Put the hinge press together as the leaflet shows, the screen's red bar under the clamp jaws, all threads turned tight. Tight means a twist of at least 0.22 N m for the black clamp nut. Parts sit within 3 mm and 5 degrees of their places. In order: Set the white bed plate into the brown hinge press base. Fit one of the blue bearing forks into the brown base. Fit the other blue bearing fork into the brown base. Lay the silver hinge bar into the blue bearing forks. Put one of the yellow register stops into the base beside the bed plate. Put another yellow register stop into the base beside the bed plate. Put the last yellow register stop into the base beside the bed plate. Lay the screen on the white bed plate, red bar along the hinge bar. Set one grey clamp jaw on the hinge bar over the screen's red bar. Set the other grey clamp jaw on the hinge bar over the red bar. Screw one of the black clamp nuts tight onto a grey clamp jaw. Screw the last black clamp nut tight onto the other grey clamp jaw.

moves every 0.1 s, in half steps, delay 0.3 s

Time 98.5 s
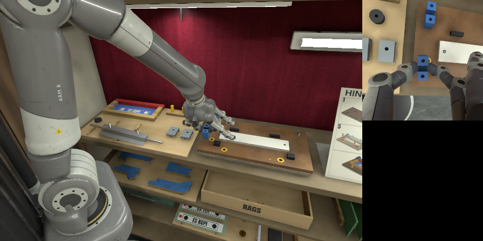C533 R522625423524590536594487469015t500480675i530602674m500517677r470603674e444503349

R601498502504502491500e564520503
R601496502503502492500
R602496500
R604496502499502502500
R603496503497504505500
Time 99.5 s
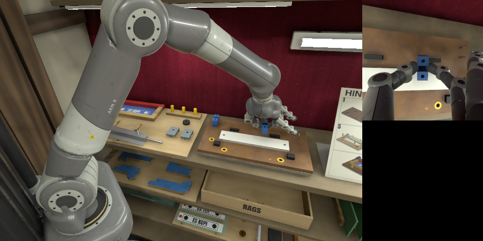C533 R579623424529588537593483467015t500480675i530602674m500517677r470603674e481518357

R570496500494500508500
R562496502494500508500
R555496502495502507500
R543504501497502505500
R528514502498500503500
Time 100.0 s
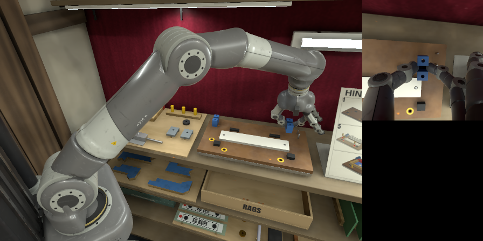C533 R603622425517594529594493467015t500480675i530602674m500518678r470603674e503542367

R516514501
hold
hold
hold
R500502500498502499500
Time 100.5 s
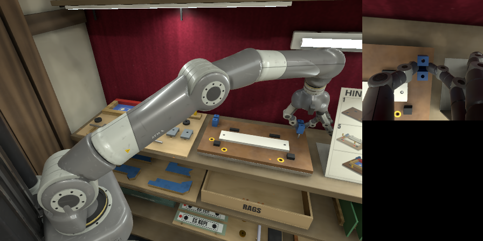C533 R612624425513596526594496466015t500480675i530602674m500518678r470603674e511555370

R500504500498504499500
R500506500
R500510500
R500518500
R500522500
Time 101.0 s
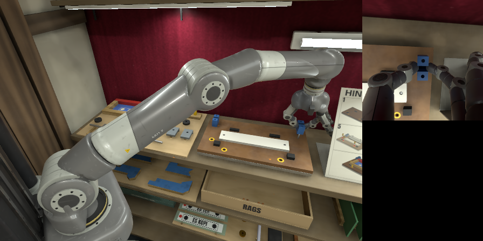C533 R612625425515596526594495465015t500480675i530602674m500518678r470603674e510554370

R500524500
R500522500
R500514500
hold
hold
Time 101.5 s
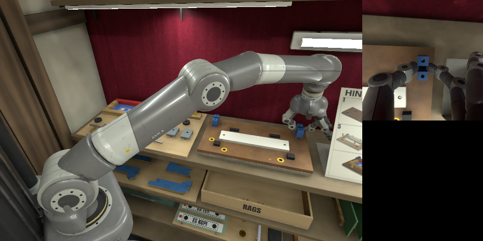C533 R612630425515596526593495465015t500480675i530602674m500518678r470603674e511555370

hold
Rt500503499i500503498m500495498r500503498
Rt500501500i500501500m500499500r500501500
Rt500498500m500502500
Rt500497500m500503500
Rt500496500m500504500
Rt500494500i500507496m500506500r500506496
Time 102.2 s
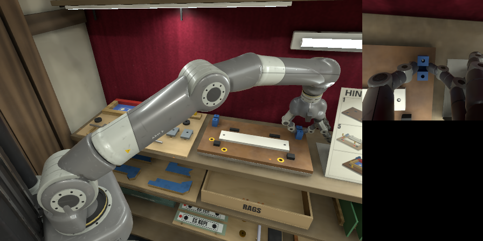C533 R612632425515596526593495465016t500479675i530601675m500518678r470602674e511555370

Ri500513491r500514491
Ri500511492
Ri500510493r500512491
Ri500512491m500501500r500510492
R498490499i500510492r500508493
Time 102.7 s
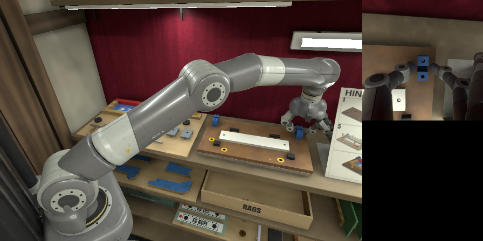C533 R612632425515596526593495465028t500473675i530610669m500525678r470611668e511555370

R498472499i500506494r500506495
R491458503i500504496
R475454507i500503497
R467462509i500505496
R468474507
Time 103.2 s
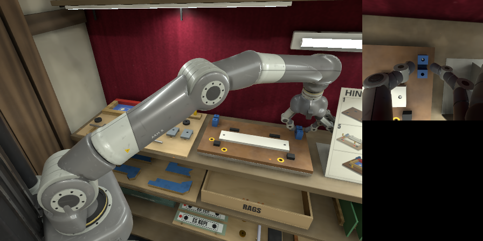C533 R611626425515595526593495465030t500472675i530621660m500526678r470625657e509553370

R479490505
R491498503499500502500i500501499
hold
hold
Rt500496502i500498502m500503502r500498502
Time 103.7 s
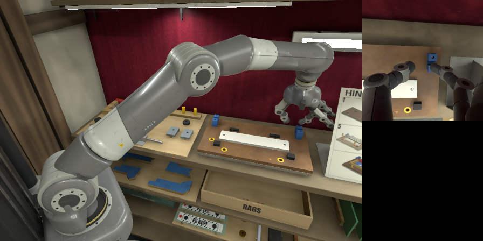C533 R605620427515596526593495465031t500472675i530625657m500526678r470625657e504545370

Rt500483506i500490508m500519505r500490508
Rt500458506i500480514m500538505r500483513
Rt500443500i500472518m500553501r500473517
Rt500450495i500475514m500543496r500477513
Rt500467493m500527495r500482509
Rt500486496m500514496
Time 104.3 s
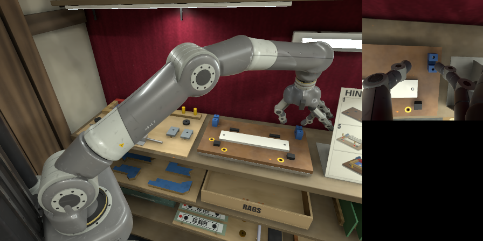C533 R605621427515596525593495465079t500449682i530611667m500551684r470613666e504545370

Rt500494498
hold
R493494500501498498500t500507499i500491500m500492499r500491500
R479482502501496496500t500511499i500487500m500488499r500487500
R461480504500490493500t500510499m500490499
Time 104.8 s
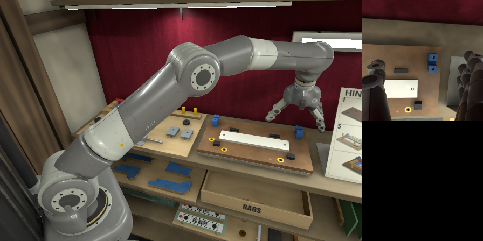C533 R605621427514596525593495465152t500409677i530591678m500589679r470592678e504545370

R438492505502484490500t500509499i500490499m500490499r500490499
R423502505505482486500t500507500i500489500m500488500r500489500
R411502506503480485500t500507500i500488500m500488500r500488500
R404502509503476482500t500507500i500488500m500487500r500488500
R399506508504474483500t500507499i500488500m500488500r500488500
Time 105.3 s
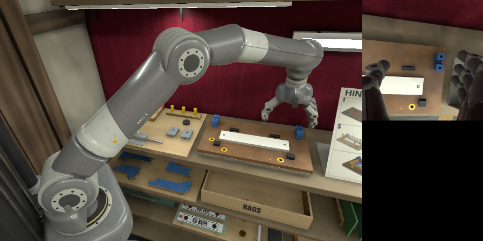C533 R596618428518594528595490472134t500420676i530577678m500577678r470577678e496534367

R396506506504474483500t500507499i500488500m500487500r500488500
R395506507503474485500t500508499i500488500m500487500r500488500
R395506510503474485500t500509500i500488500m500488500r500488500
R397506511502474487500t500510500i500488500m500488500r500488500
R397506508501474488500t500511500i500488500m500488500r500488500
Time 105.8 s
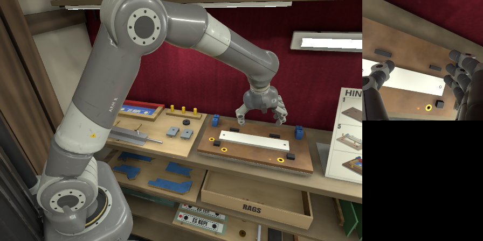C533 R567619430527589538596472495102t500431676i530557678m500556678r470557678e472513356

R398506510500474490500t500512500i500488500m500488500r500488500
R398506510497474493500t500511500i500488500m500489500r500488500
R398506510496476495500t500512500i500495500m500495500r500495500
R398504510493476495500t500512500i500495500m500496500r500495500
R397504511492474497500t500512500
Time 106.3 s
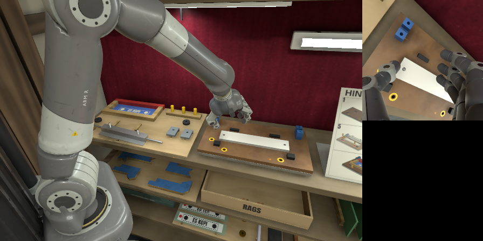C533 R541620433529585545591461516073t500443676i530541678m500540678r470541678e458506350

R399504512491474499500t500512500
R400504511489476502500t500501500i500498500m500498500r500498500
R400504511488474504500t500503499i500497499m500497499r500497499
R400504511486474502500t500501500i500499500m500501500r500499500
R399504512484474501500t500504500i500499500m500499500r500499500
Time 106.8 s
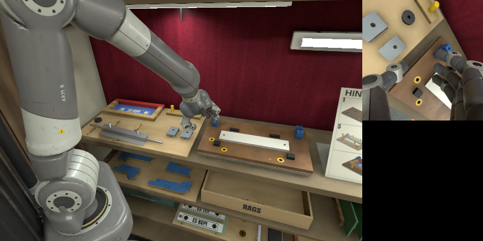C533 R513622435522586546582458539050t500459676i530533678m500533678r470533678e442503348

R400502513483474503500t500507499i500498500m500499500r500498500
R400504513482474505500t500500501i500501500m500501500r500501500
R400504513479474505500t500502500i500499500m500499500r500499500
R399504512479474505500i500502500m500502500r500502500
R400504513479476505500
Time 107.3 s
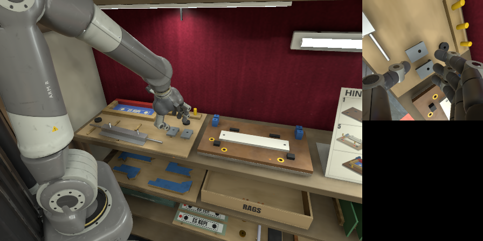C533 R484623438511592538570466563045t500463676i530531678m500531678r470531678e430502346

R399504515478476507500
R399504515477474506500
R400504513477474506500
R409504512481476506500e553510537
R422504511484480506500
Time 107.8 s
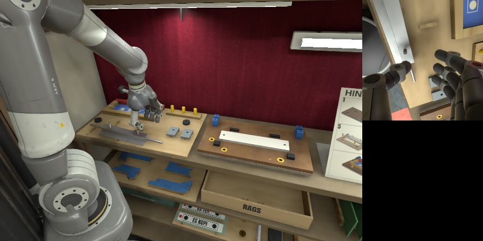C533 R456624441501598521553482583045t500465676i530532678m500533678r470532678e431502348

R448510508488486504500
R471518504493492503500
R489514502
hold
hold
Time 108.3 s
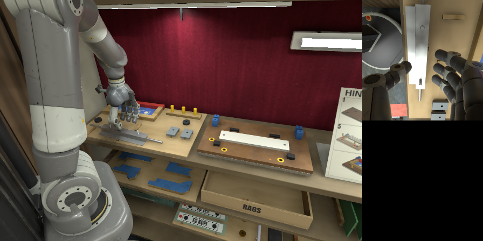C533 R433626444495600503535499594045t500465676i530533678m500533678r470533678e443505358

hold
R501514498
R501526498
R500530500
R500528500
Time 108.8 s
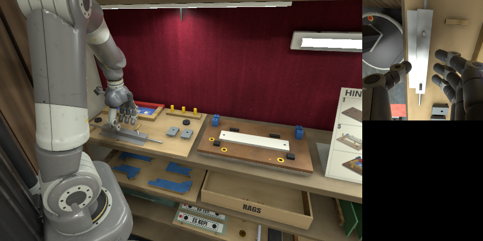C533 R432628444494600502534500594045t500465676i530533678m500533678r470533678e445505360

R500524500
R500520500
hold
hold
hold
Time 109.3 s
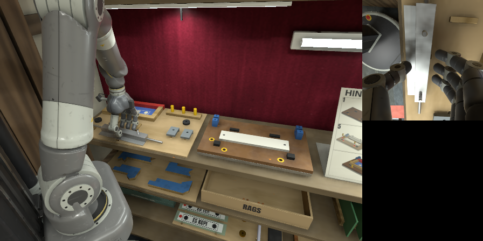C533 R432636444494600502534501594045t500465676i530533678m500533678r470533678e450507365

Rt500504500i500496500m500497500r500496500
Rt500512500i500488500m500489500r500488500
hold
Rt500511500i500490500m500489500r500490500
Rt500505498i500498499m500498499r500498499
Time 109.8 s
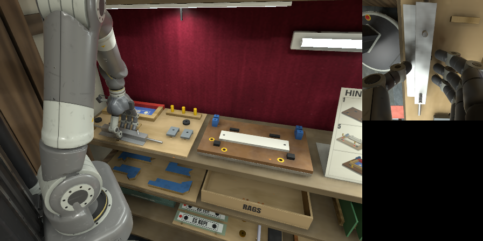C533 R432636444494600502534500594039t500468676i530529678m500530678r470529678e450507365

Rt500515494i500493497m500495498r500494497
Rt500524489i500488495m500490496r500489495
R500500500t500525489i500487495m500488496r500487495
R500500500t500526489i500485495m500487496r500485495
hold
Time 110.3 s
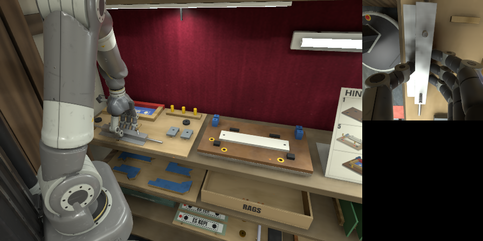C533 R432637444494600502534500594026t500475675i530523678m500523677r470523678e450507365

Rr500486496
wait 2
R500478500
R504458501
R516444499
R531440497
R559452500
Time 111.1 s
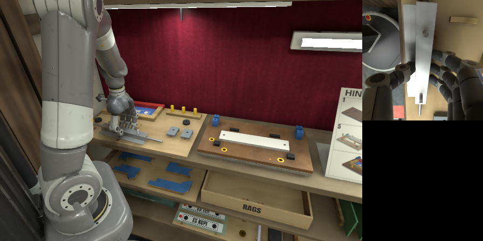C533 R432634444494600502534500594024t500476675i530523678m500523677r470523678e449507364

R582472498498500499500
R597488497
R603494496
R603496496500500497500
R603496496
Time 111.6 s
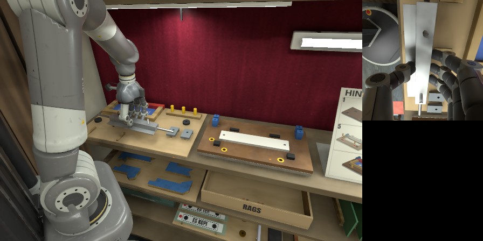C533 R450623443494600502534500594024t500476675i530523678m500523677r470523678e446505357

R604496497
R604496494500500497500e551514504
R604496494e554516503
R603496496e550518505
R603496499500500497500
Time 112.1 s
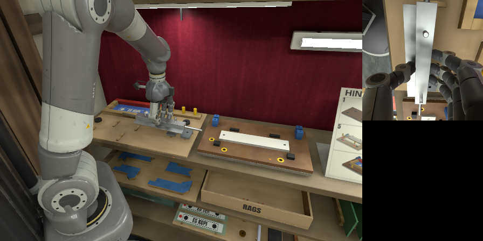C533 R476623443495600501534500594024t500476675i530523678m500523677r470523678e454507358

R604496497
R604496494
R603496496500500497500
R602496498
R602496498500500497500
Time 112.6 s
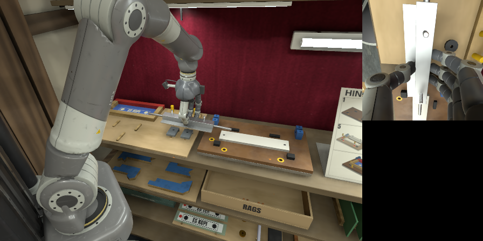C533 R505623442496600501534501594024t500476675i530523678m500523677r470523678e469512359

R603496496
R604496497500500497500
R604496497
R602496498500500497500
R603496496
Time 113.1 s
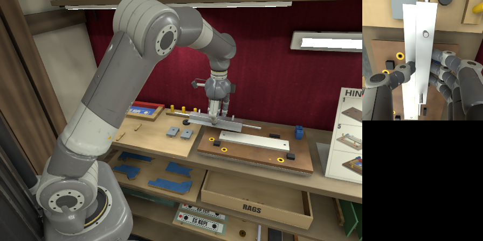C533 R537623441498600500534501594024t500476675i530523678m500523677r470523678e486523363

R601496495
R593496496
R580498497501500496500
R554504499
R529512501e518526505
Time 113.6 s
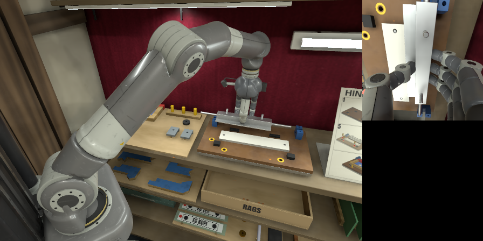C533 R564623440498600499534501594024t500476675i530523678m500523677r470523678e499537369

R510508500
hold
hold
hold
R498502499501500498500r500485494
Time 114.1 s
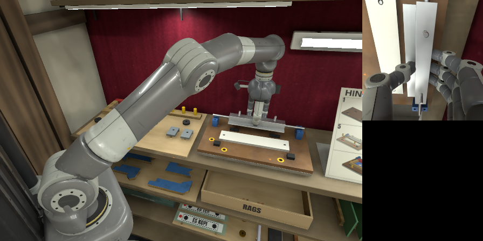C533 R573625440499600499534501594024t500476675i530523678m500523677r470523678e503544371

R500506497502500497500
R500506497
R501506498
R500508500
R498510499
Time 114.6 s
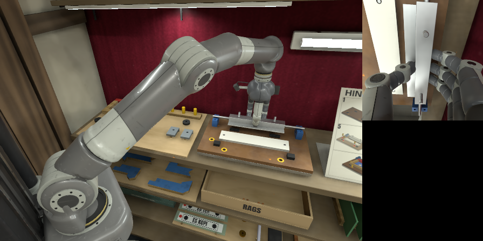C533 R573627439501600501534499594024t500476675i530523678m500523677r470523678e503543370

R498512499
R500514500
R500508500
hold
hold
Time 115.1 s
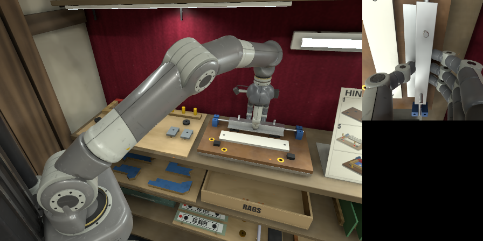C533 R573630439501600501534499594024t500476675i530523678m500523677r470523678e503543370

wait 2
R498502499t500517494i500489497m500490497r500489497
Rt500505498i500497499m500497499r500497499
Rt500499500i500501500m500501500r500501500
Rt500498500i500502500m500502500r500502500
Rt500497500i500503500m500503500r500503500
Rt500496500i500504500m500504500r500504500
Rt500495501
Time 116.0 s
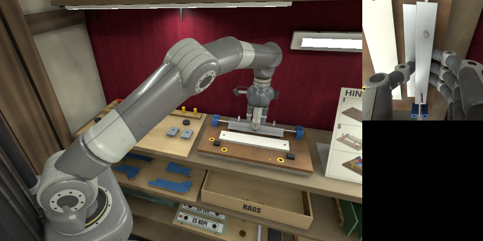C533 R573631439501600501534499594027t500475675i530525678m500525678r470525678e503544370

Rt500495501
R500502500
Rt500496501
R500498500
R500484500
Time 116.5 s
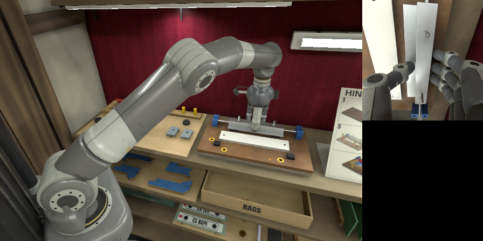C533 R573631439501600500534499594035t500471675i530529678m500529678r470529678e503544370

R494466498
R476452493i500501500r500501500
R459452489m500501500
R449462486
R447474485
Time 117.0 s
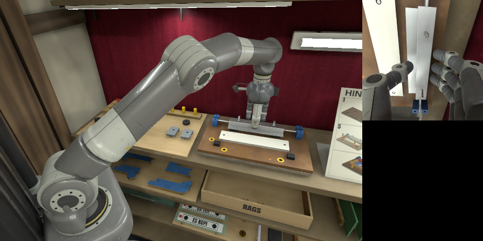C533 R570625439501600501534499594037t500468676i530529678m500529678r470529678e501540369

R458484487
R471488492
R486496495
hold
hold
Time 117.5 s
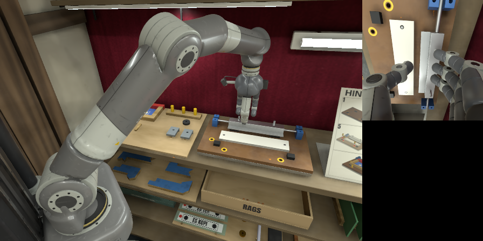C533 R559618436502600501534499594038t500468676i530530678m500530678r470530678e493530363

hold
Rt500499500i500501500m500501500r500502500
Rt500489504i500517504m500510503r500517504
Rt500469506i500541504m500530505r500541504
Rt500449503i500574491m500549503r500573491
